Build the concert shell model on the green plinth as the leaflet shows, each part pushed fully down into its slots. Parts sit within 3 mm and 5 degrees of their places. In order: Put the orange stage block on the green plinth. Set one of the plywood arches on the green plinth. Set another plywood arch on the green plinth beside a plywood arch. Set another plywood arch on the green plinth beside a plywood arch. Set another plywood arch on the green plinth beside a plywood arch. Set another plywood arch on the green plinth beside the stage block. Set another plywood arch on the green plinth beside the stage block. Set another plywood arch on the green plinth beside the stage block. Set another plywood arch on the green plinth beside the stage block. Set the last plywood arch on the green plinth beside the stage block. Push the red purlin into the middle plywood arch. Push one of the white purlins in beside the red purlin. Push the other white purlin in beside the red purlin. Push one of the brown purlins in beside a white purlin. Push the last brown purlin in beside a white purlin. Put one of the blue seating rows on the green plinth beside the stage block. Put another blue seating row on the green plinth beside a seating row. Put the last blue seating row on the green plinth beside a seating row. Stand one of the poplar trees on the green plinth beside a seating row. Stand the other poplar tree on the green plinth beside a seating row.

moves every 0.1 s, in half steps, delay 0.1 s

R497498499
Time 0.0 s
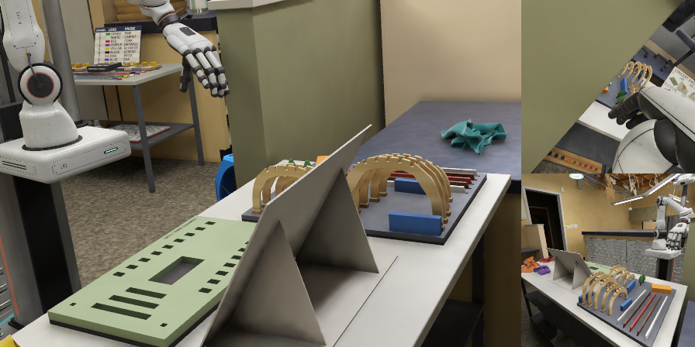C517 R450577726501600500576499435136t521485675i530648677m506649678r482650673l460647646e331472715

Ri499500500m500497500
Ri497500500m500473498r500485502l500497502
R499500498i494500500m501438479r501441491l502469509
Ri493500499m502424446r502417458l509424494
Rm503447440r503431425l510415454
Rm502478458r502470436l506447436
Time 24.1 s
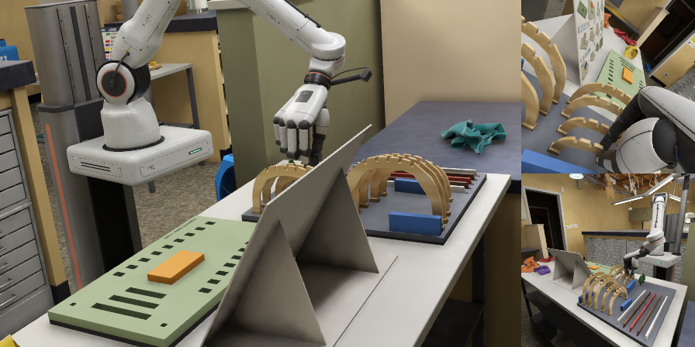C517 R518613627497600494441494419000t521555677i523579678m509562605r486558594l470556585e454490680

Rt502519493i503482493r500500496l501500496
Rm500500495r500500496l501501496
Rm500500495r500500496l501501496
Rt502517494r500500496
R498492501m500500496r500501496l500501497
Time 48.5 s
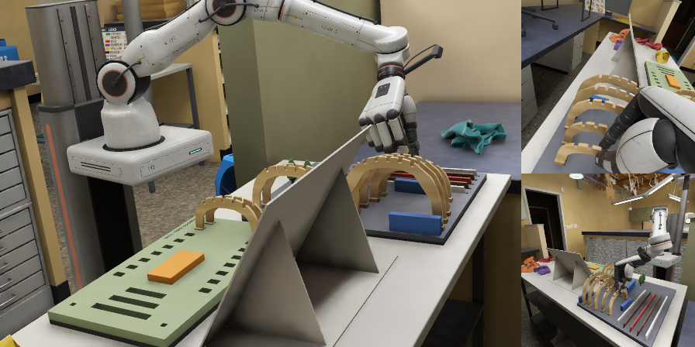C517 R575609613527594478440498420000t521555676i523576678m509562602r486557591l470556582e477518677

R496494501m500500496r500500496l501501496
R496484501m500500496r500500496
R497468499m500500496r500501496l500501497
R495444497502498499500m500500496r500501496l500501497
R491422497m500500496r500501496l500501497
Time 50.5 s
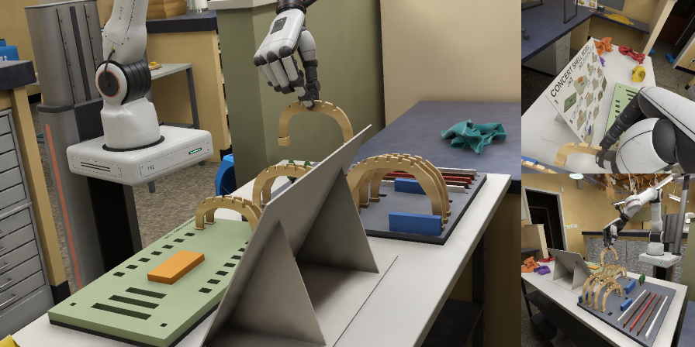C517 R513565589528595487440507420000t521556676i523576678m509564589r486561579l469559572e424476679

R396514461503500501500
R396520461503500501500
R398528461503502501500
R402536462503502501500
R409544464503502501500
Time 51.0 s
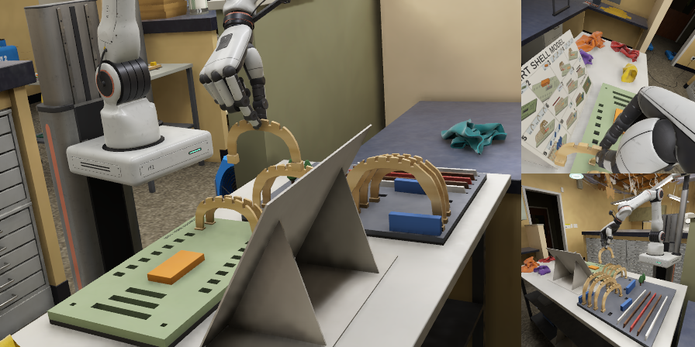C517 R485572578528595491441510420000t521556676i523576678m509564589r486561579l469559572e412473682

R415560468
R426572473501502502500
R443584478503502501500
R462586485
R479574492501502502500
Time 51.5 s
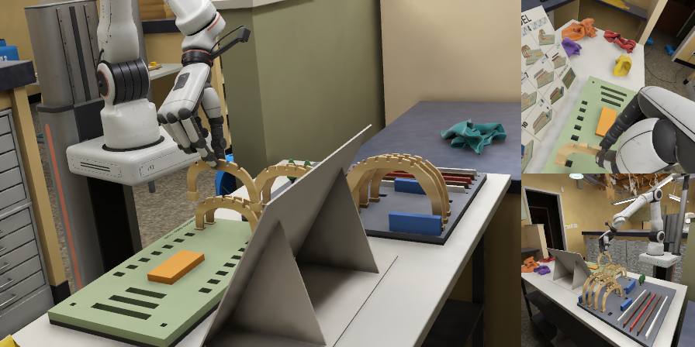C517 R465591571528596494440512421000t521556676i523576678m509564589r486561579l469559572e413474676

R493550498
R498524501
Rt503518493
R501498502
hold
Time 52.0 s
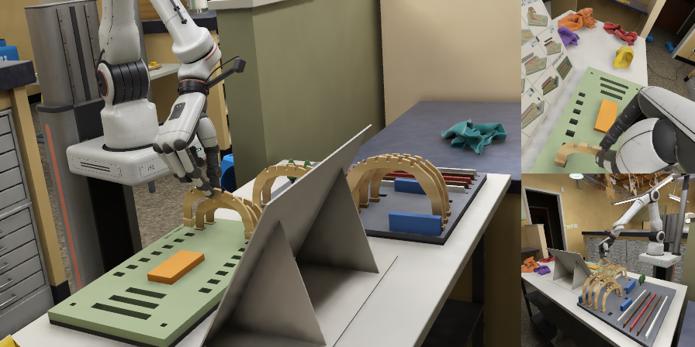C517 R463600570528596494440512421000t521556676i523576678m509564589r486561579l469559572e415475672

hold
hold
hold
R501500502
hold
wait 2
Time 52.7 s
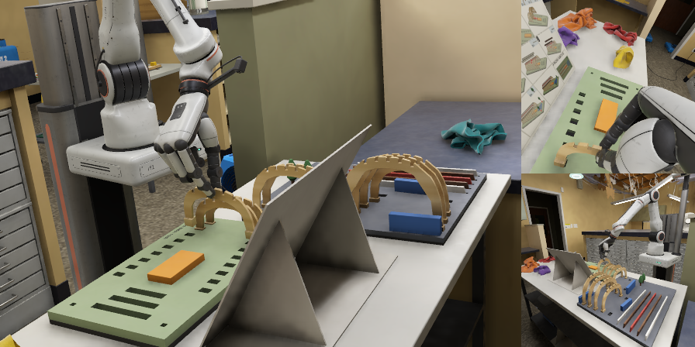C517 R464601570527596494440512421000t522556676i523576678m509564589r486561579l469559572e415475672

R498500501498498501500
R498502501497498503500
R497504503497498503500
R497504503499498503500
R498504501
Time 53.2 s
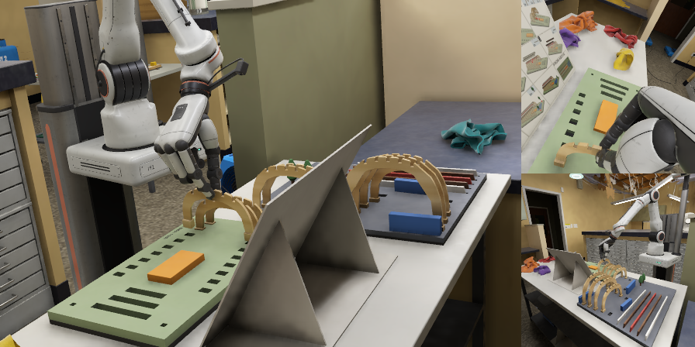C517 R463602570525596492441509420000t522556676i523576678m509564589r486561579l469559572e415475672

R498504501
R500504500
R501500496500502500500
R499500496499504498500
R494504502496504495500
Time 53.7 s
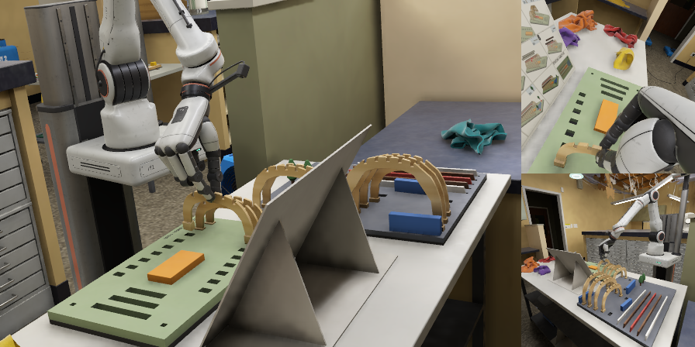C517 R463603569526596492440510421000t522556676i523576678m509564589r486561579l469559572e416476671

R492508507496502493500
R492508507496500493500
R493506504496498495500
R495506504497498497500
R496502499499496498500
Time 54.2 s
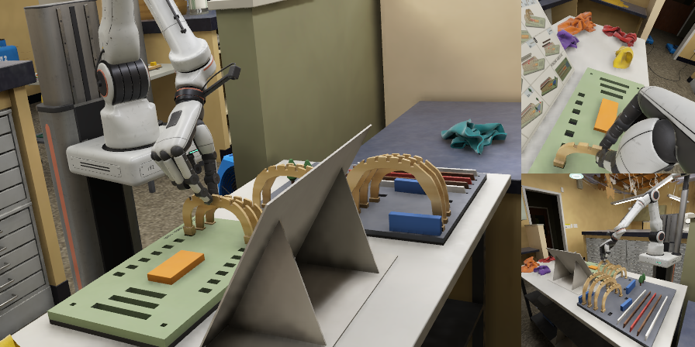C517 R462604570531594489441510420000t521556676i523576678m509564589r486561579l469559572e414475673

R499502503498496501500
R502504506492498502500
R504504511490500503500
R504504513491502505500
R504504513491502505500
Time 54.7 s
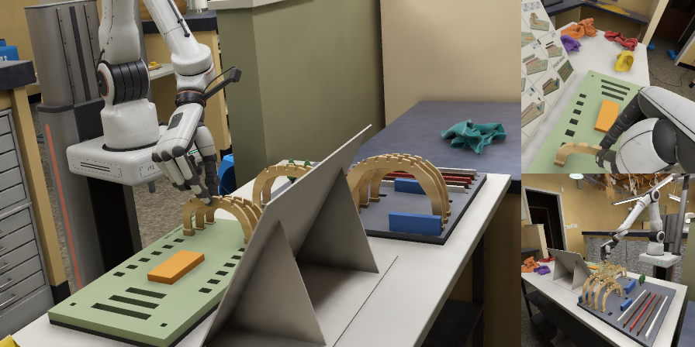C517 R462605572529594484442504419000t522556676i523576678m509564589r486561579l469559572e415475674

R504504511490500503500
R504504511490500503500
R503506510492500502500
R502508506495500504500
R501510502
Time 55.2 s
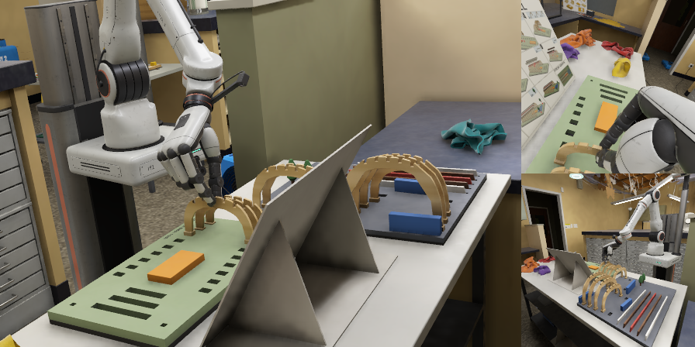C517 R463607574526594476441496419000t522556676i523576678m509564589r486561579l469559572e417475674

R501506502
R498502501
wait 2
Rt503516494i503484494
Rt501507498i501493498
Rt500499500i499500500
Ri500501500
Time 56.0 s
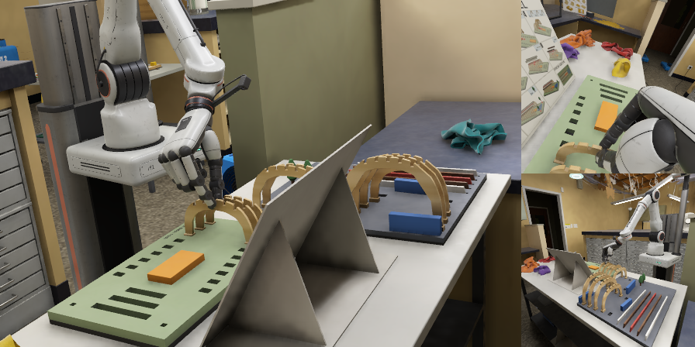C517 R463608574525594476441495419000t522555676i523577678m509564589r486561579l469559572e418476673

Rt500499500i500502500
Rt500499500i500502500
Rt500498500i499503500
hold
hold
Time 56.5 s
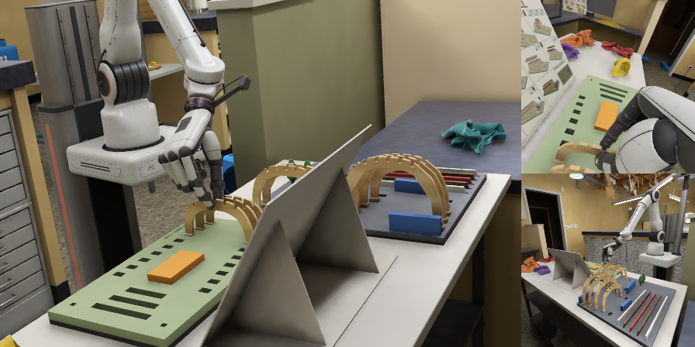C517 R463608574525594476441495419000t521552676i523580678m509564589r486561579l469559572e418476673

Ri500502500m500497505r500500504l500498505
Rm500499505r500498505
Ri500502500m500499510r500497510l500497508
Rt500499500m500500506r500499506l501499505
R499486503r500500505l501500504
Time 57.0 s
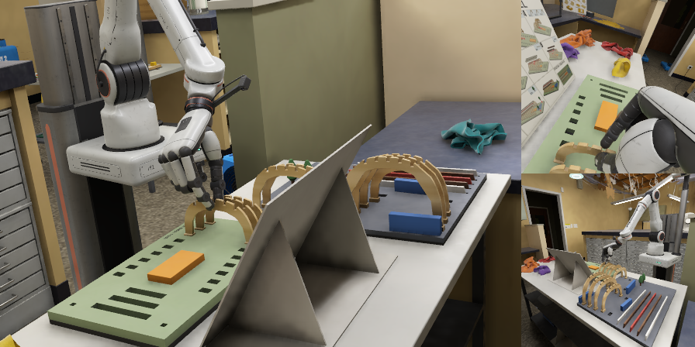C517 R463608574525594476441495419000t521551676i523582678m509562599r486558589l469556580e418476673

R501470502m500500503r500500503l501500502
R519458507r500500503l500500502
R544456513m500500503r500500502l500500502
R570462522501500502500m500500503r500499502l501500502
R588472527501500502500
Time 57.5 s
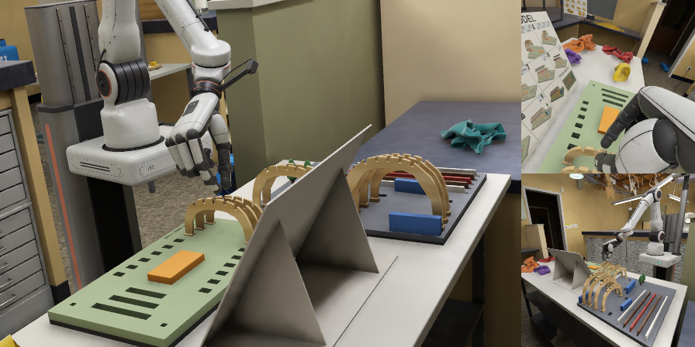C517 R472598577525594476441495419000t521551676i523582678m509562603r486558593l469556584e416475677

R597482528501500502500m499500503r500499501
R599486530501500502500
R600488531501500502500m500500501
R602488531501498502500
R599490530
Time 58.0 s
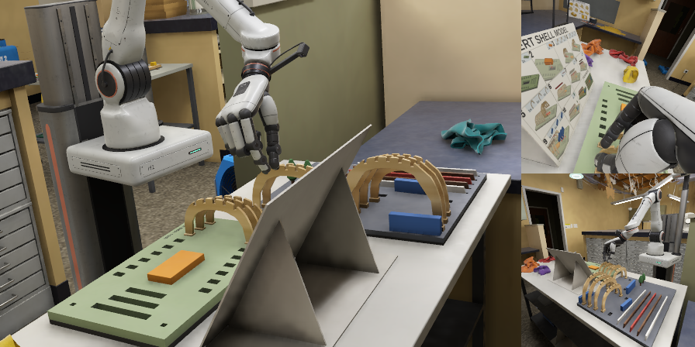C517 R499594585522594475441493420000t521551676i523582678m509562605r486557594l470556584e429478675

R599492530500498500500
R599492530
R600492531500500500500
R600492531
R599494530500498500500
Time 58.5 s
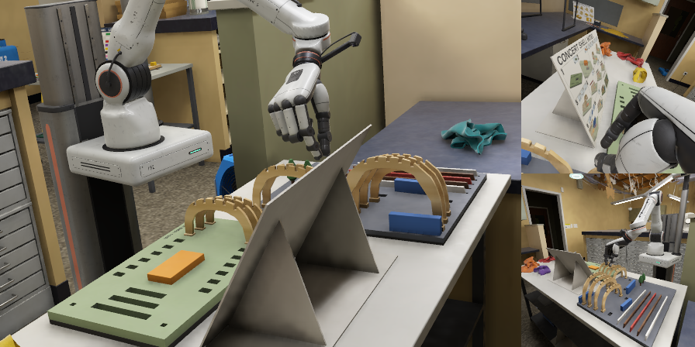C517 R528592593520595475440491420000t521551676i523582678m509562605r486557594l470556584e446487674

R597496528501498502500
R599498530
R599500530
R598504530498498501500
R593510528
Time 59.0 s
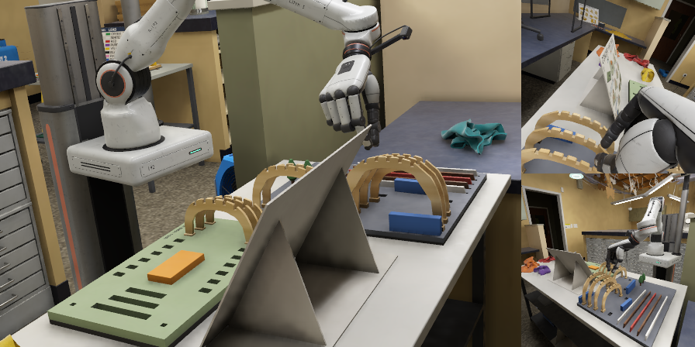C517 R555592601518595475441490420000t521551676i523582678m509562605r486557594l470556584e465502674

R590518526
R564524518499500498500
R537530509
R516520503
hold
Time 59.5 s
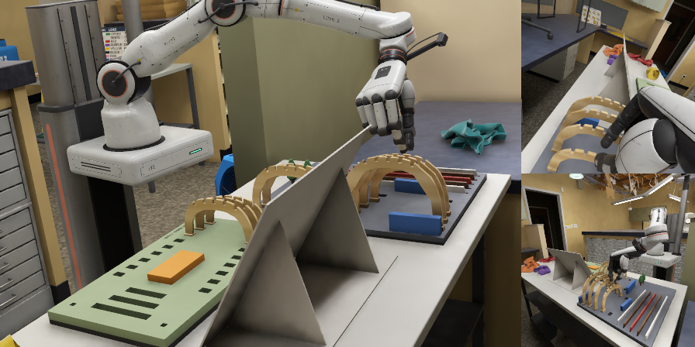C517 R571599606517595474440489421000t521551676i523582678m509562605r486557594l470556584e477519675

R497496499
hold
hold
hold
hold
R495496497
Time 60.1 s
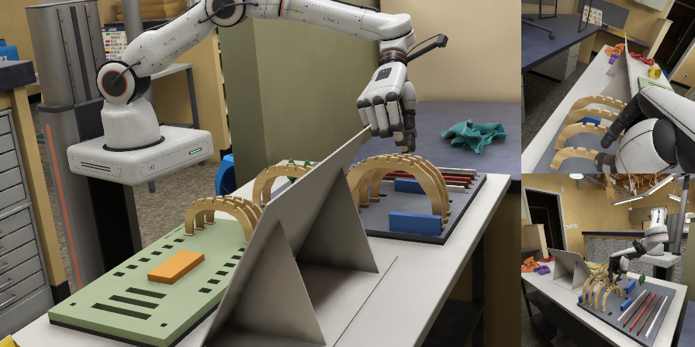C517 R571599606518595474441489420000t521551676i523582678m509562605r486557594l470556584e477519675

hold
hold
hold
R494510495
R491520492
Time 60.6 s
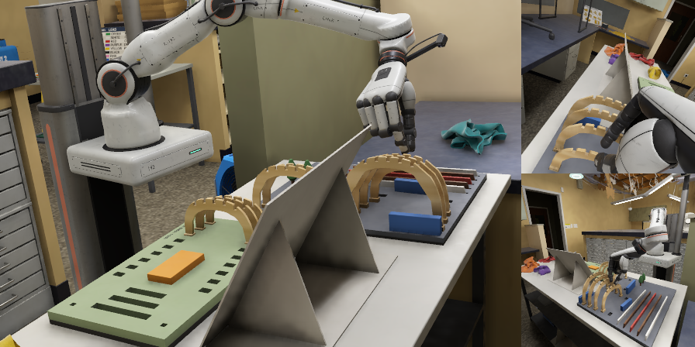C517 R570599605518595474441489420000t521551676i523582678m509562605r486557594l470556584e477518675

R492526494501500502500
R497524497
R497522499
R497516499
R496508499
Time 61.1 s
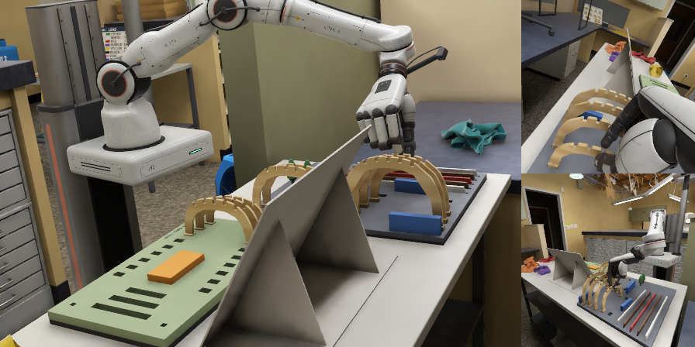C517 R570606604517595474441489420000t521551676i523582678m509562605r486557594l470556584e478521674

hold
R498496501
hold
Rt500502500i500497500
Rt500504500i500495500
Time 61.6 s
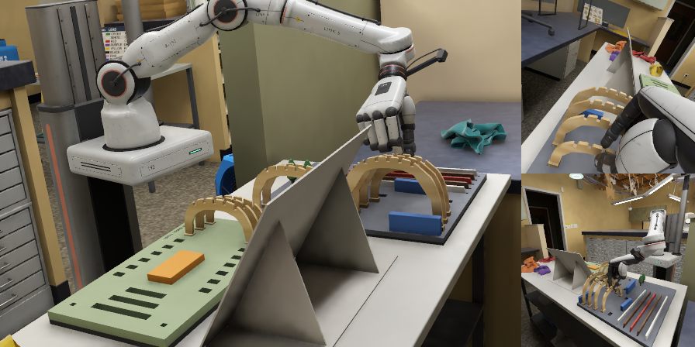C517 R570606604517595474441489420000t521551676i523582678m509562605r486557594l470556584e478521674

Ri501495500
Rt500504500i501494500
Rt500499500i500498499
Rt501506498i501492497m500500498r500500498l500500499
Rt501514495i502486494m500499495r500500496l500500496
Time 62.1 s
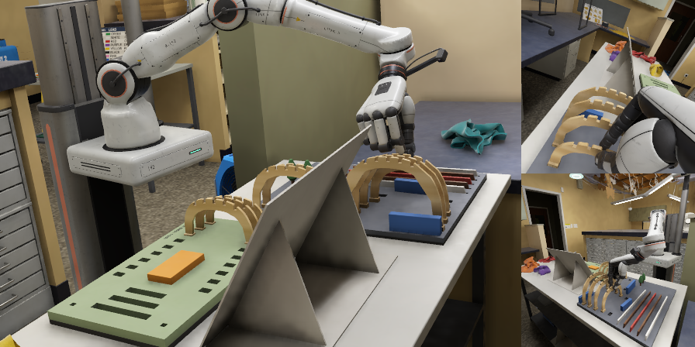C517 R570606604517595474441489420000t521553677i523576678m509562605r486557593l470556584e478521674

Rt502519493i503483493r500500496l501500496
Rm500500495r500500496l501501496
Rm500500495r500500496l501501496
Rt502517494r500500496
R496492499503500497500m500500496r500501496l500501497
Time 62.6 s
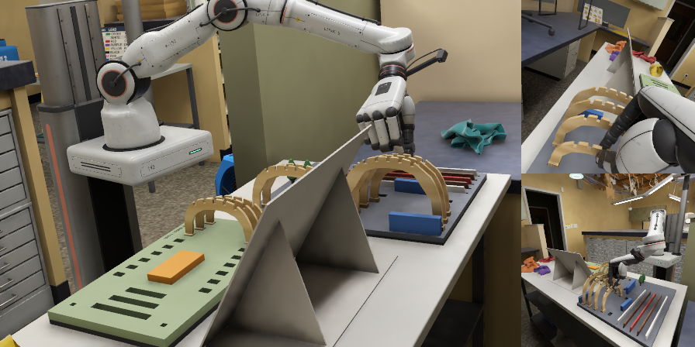C517 R570606604517595474441489420000t522555676i523576678m509562597r486557586l470557577e478521674

R495486497506498494500m500500496r500501496l500501497
R495480497508498493500
R495472497511500494500m500500496r499501497l500501497
R493446498509500495500
R491416499506500498500m500501497r499502498l500501498
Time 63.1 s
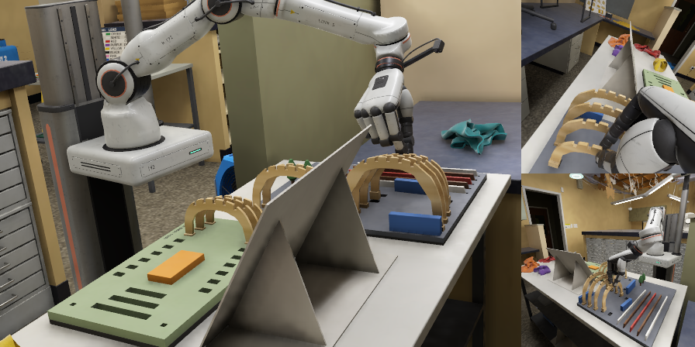C517 R569600604522596481441498419000t522555676i523576678m509562591r486558581l469559573e474514673

R481400500
R470400499503500501500m500502498r500502499
R457402497504500501500
R444410496
R429418493503502501500
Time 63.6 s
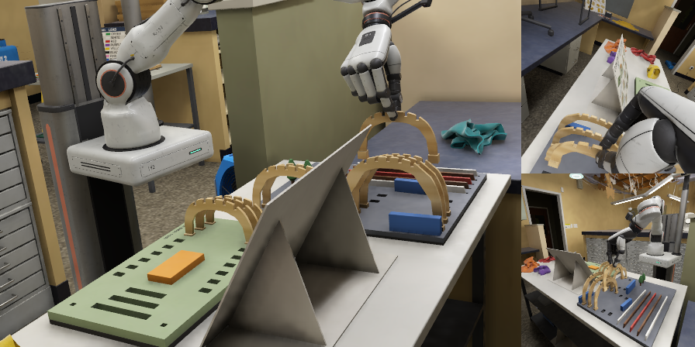C517 R560573604522596484441500419000t522555676i523576678m509564589r486560580l469559572e463500674

R416430493503502501500
R408448489504500501500
R401458485
R398470482503502501500
R397480480505502503500
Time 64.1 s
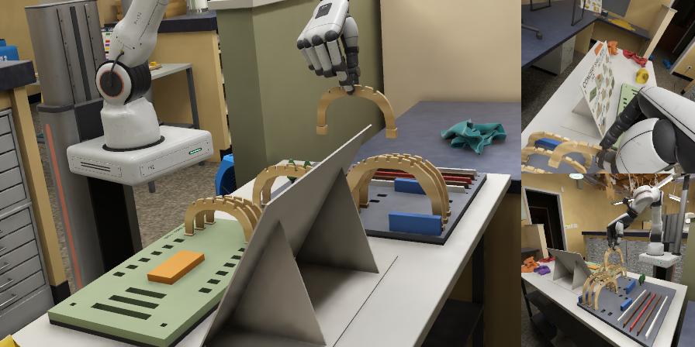C517 R536560601523596487441503419000t522555676i523576678m509564589r486560580l469559572e441483677

R395490474
R396496470
R397502467503502501500
R398506463505502503500
R401512460
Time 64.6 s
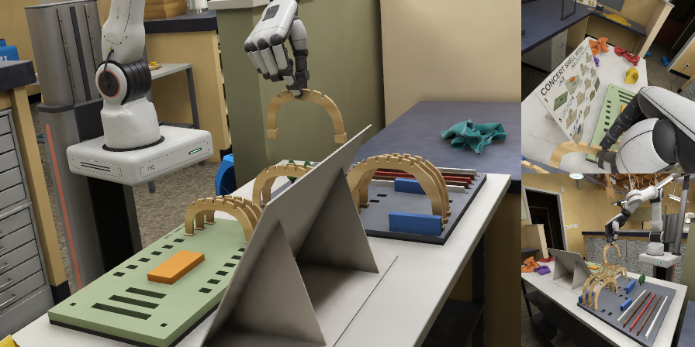C517 R508560592522597490441506420000t521555676i523576678m509564589r486560580l469559572e422475680

R403516457503500501500
R406518454503500501500
R409522451503502501500
R412528448
R416534447501502502500
